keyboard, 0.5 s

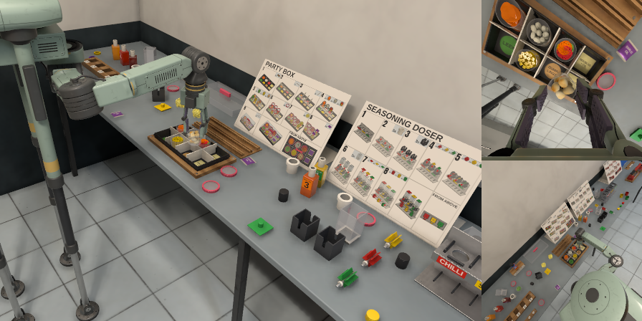R -110 689 1214, 0 100 0, 95 0 -30, 51. Base. Camera 819, 4 55 83, 100 -7 0

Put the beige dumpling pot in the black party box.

> x3 B 10 56 -3.3
